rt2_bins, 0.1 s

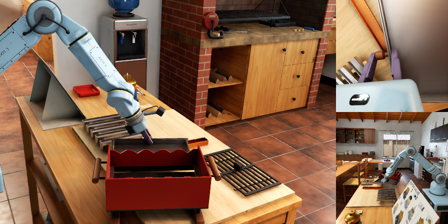R 651 -175 76, 46 -20 -86, -40 -92 1, 33. Base. Camera 129 -1180 657, 47 80 -38, 87 -49 4

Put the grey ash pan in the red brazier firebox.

0 126 122 128 128 128 128 255 128 128 128
